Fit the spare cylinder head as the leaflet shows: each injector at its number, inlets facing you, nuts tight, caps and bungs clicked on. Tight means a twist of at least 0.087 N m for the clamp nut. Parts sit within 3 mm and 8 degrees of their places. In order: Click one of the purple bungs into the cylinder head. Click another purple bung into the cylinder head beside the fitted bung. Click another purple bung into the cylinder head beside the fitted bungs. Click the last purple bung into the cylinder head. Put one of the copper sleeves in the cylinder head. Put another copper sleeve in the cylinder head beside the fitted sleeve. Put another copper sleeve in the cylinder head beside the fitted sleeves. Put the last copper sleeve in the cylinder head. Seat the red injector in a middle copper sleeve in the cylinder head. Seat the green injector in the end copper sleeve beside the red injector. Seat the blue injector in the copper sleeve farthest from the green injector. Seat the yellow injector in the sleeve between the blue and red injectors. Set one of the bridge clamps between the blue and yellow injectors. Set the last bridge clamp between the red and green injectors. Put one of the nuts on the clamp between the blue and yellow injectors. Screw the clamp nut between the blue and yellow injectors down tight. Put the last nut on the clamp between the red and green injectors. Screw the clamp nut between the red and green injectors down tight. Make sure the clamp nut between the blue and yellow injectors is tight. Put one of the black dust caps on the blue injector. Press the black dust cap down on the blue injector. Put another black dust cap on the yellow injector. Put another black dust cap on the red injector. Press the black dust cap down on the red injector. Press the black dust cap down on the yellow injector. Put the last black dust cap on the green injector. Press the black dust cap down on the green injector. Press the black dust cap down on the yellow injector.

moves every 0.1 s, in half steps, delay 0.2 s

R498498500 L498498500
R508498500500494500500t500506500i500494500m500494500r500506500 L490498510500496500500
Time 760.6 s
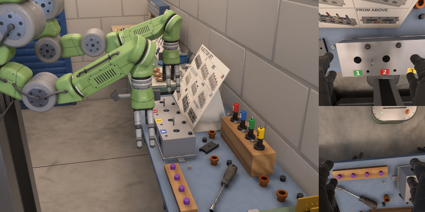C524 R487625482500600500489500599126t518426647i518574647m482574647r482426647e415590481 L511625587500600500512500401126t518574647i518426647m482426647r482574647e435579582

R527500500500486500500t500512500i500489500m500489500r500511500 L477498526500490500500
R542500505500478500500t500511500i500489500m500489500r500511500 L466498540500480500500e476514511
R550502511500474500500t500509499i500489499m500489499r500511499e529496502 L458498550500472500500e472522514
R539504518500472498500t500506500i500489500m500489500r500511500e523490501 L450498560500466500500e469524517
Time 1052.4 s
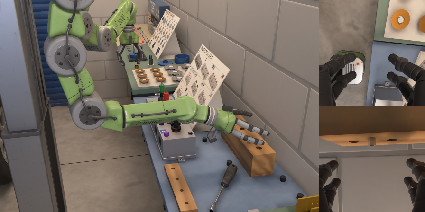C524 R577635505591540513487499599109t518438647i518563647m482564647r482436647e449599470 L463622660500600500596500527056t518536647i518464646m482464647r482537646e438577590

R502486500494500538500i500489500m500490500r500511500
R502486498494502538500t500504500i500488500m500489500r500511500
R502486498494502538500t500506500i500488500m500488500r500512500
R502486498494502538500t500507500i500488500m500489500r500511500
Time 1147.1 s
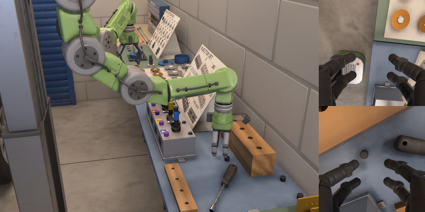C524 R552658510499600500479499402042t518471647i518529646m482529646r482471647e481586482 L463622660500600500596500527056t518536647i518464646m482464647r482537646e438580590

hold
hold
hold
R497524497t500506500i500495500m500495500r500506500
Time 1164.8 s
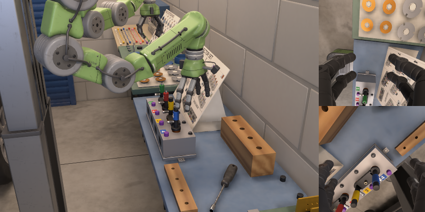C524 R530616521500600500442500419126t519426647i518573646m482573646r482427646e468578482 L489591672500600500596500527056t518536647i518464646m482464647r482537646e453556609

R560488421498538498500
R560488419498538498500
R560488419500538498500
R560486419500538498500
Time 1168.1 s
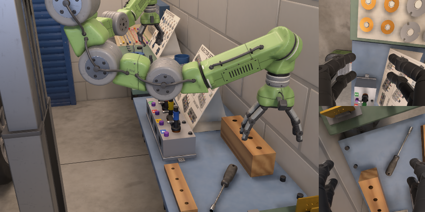C524 R576620462500600500400500508126t519427647i518573646m482573646r482427646e502580466 L489604671500600500596500527056t518536647i518464646m482464647r482537646e453569608

R498542498e502542502 L497540497e502542502
R498542498e502542502 L498540498e502542502
R498540498e504542501 L498540498e502542502
R498540498e504542501 L500540498e502542502
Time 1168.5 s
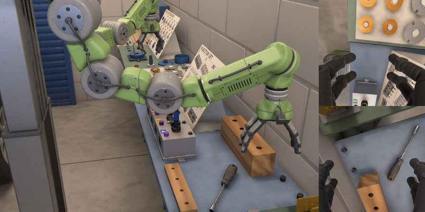C524 R577628462500600500400500508126t519427647i518573646m482573646r482427646e502588466 L489612671500600500596500527056t518536647i518464646m482464647r482537646e453576608

R497534497e504538499 L500534498e502536502
R497522497e504528501 L498520498e505526503
R498508498500502500500 Le503512503
hold
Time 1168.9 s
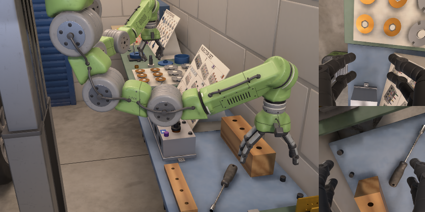C524 R577637462500600500400500508126t519427647i518573646m482573646r482427646e503598466 L489621671500600500596500527056t518536647i518464646m482464647r482537646e453586609

hold
hold
hold
R507512494500494500500 L500500498
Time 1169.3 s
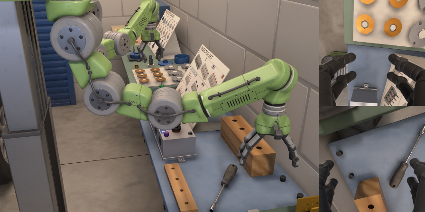C524 R576638462500600500400500508126t519427647i518573646m482573646r482427646e503598466 L488621671500600500596500527056t518536647i518464646m482464647r482537646e453586609

R516528490500488500500
R526544486500484500500
R533556484500478498500
R537562484500476498500
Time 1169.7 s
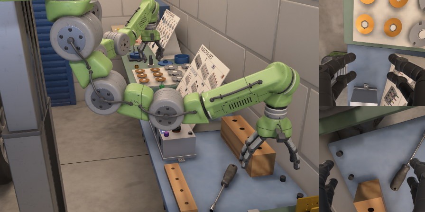C524 R579642461499600500400499503126t519427647i518573646m482573646r482427646e505599465 L489622671500600500596500527056t518536647i518464646m482464647r482537646e453586609

R535558484500478498500
R528546486500482498500
R520532489499486496500
R509514494
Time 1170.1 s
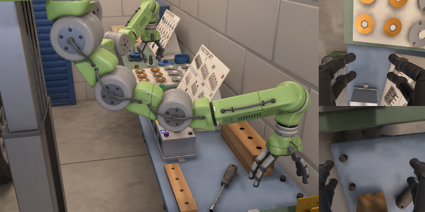C524 R586654458499600500401499488126t519427647i518573646m482573646r482427646e510598464 L489622671500600500596500527056t518536647i518464646m482464647r482537646e453587609

R502504498502498498500
hold
hold
R496516501
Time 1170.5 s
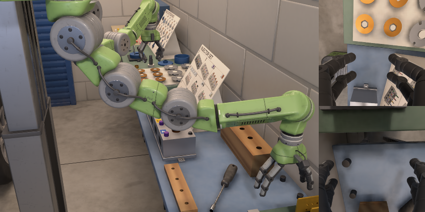C524 R589658457500600500402500482126t519427647i518573646m482573646r482427646e512597463 L489622671500600500596500527056t518536647i518464646m482464647r482537646e453586609

R494532501
R496536501
R498530500
R498522500500500498500
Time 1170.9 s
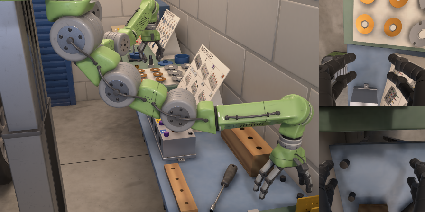C524 R589662457500600500402500482126t519427647i518573646m482573646r482427646e512598464 L489622671500600500596500527056t518536647i518464646m482464647r482537646e453587609

R498516498
R498510498
hold
R496502499
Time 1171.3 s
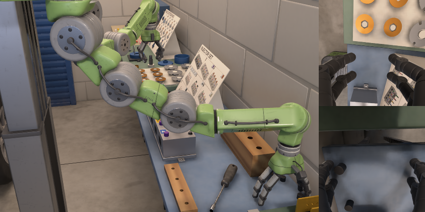C524 R589667457500600500402500482126t519427647i518573646m482573646r482427646e512599464 L489622671500600500596500527056t518536647i518464646m482464647r482537646e453587609

R492500502
R487500507
R482498510
R480498511
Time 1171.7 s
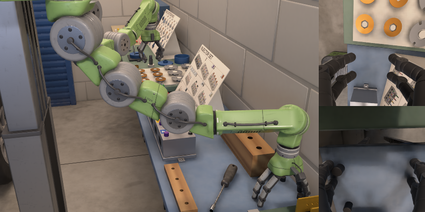C524 R588668457500600500402500482126t519427647i518573646m482573646r482427646e511600464 L489622671500600500596500527056t518536647i518464646m482464647r482537646e453587609

R478500511
R480498513
R480498513
R482498510
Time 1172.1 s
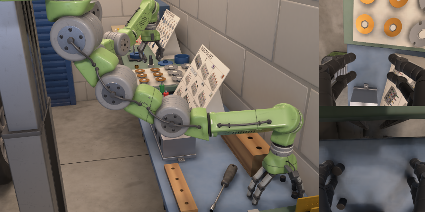C524 R584668460501600500402500482126t519427647i518573646m482573646r482427646e507604465 L489622671500600500596500527056t518536647i518464646m482464647r482537646e453587609

R480500511
R480500511
R480500511
R482500510
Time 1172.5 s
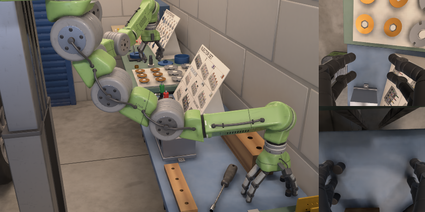C524 R581668463501600500402500482126t519427647i518573646m482573646r482427646e503607466 L489622671500600500596500527056t518536647i518464646m482464647r482537646e453587609

R485498507
R493498504
hold
R500494498
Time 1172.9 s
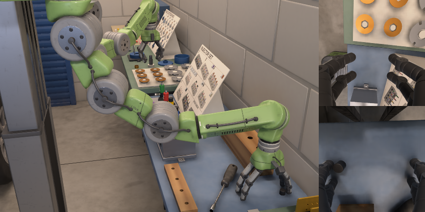C524 R577668465501600500402501482126t519427647i518573646m482573646r482427646e500609468 L489622671500600500596500527056t518536647i518464646m482464647r482537646e453587609

R498486498
R498476498
R498468498
R498476498
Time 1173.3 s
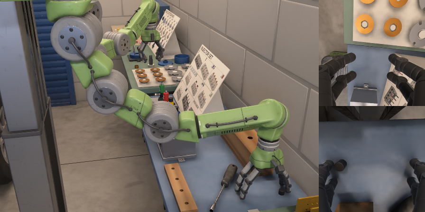C524 R577666465500600500402500482126t519427647i518573646m482573646r482427646e500609468 L489622671500600500596500527056t518536647i518464646m482464647r482537646e453587609

hold
hold
hold
Rt500503500i500497500m500496500r500504500
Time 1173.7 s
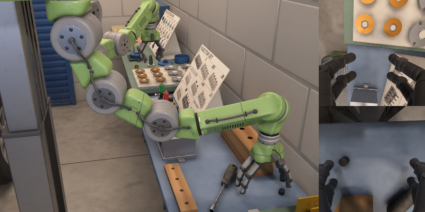C524 R577662465500600500402500482126t519427647i518573646m482573646r482427646e500608468 L488622671500600500596500527056t518536647i518464646m482464647r482537646e453587609

Rt500509500i500491500m500491500r500509500
Rt500512500i500488500m500488500r500513500
Rt500510500i500489500m500488500r500512500
Rt500507500i500489500m500488500r500512500
Rt500505500i500489500m500488500r500512500
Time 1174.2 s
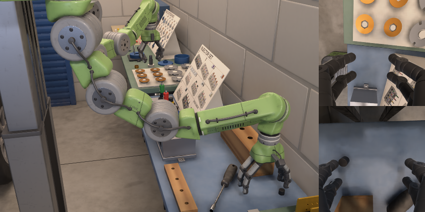C524 R577662465500600500402500482110t519437647i518563647m482563647r482438647e500608468 L489622671500600500596500527056t518536647i518464646m482464647r482537646e453587609

Rt500505500i500489500m500488500r500512500
Rt500506500i500489500m500488500r500512500
Rt500508500i500488500m500488500r500512500
Rt500509500i500488500m500488500r500512500
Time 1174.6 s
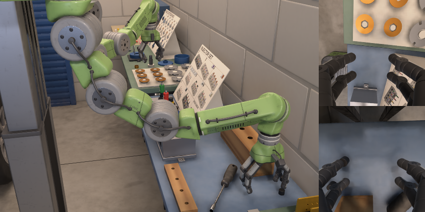C524 R577662465500600500402500482087t519445647i518549647m482547647r482453646e500608468 L489622671500600500596500527056t518536647i518464646m482464647r482537646e453587609

Rt500509500i500488500m500488500r500512500
Rt500509500i500488500m500489500r500511500
Rt500509500i500495500m500495500r500505500
Rt500510500i500495500m500496500r500504500
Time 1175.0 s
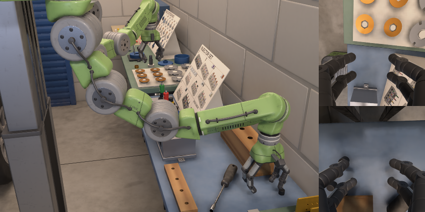C524 R577662465500600500402500482065t519455647i518536647m482535647r482465647e500608468 L489622671500600500596500527056t518536647i518464646m482464647r482537646e453587609

Rt500512500i500497500
Rt500507498i500487497m500487497r500513497
Rt500502500i500498500m500499500r500501500
Rt500504499i500496499m500496499r500504499
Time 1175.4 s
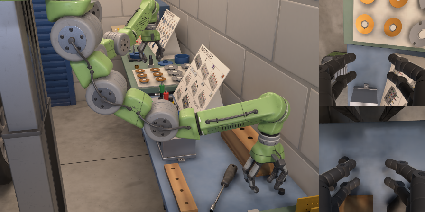C524 R577662465500600500402500482046t519468647i518530647m482530647r482471647e500608468 L489622671500600500596500527056t518536647i518464646m482464647r482537646e453587609

R500498498500498500500t500502500i500505501m500505501r500495501
R500488498500490500500t500502500
R500476498500480500500
R502474500500472500500
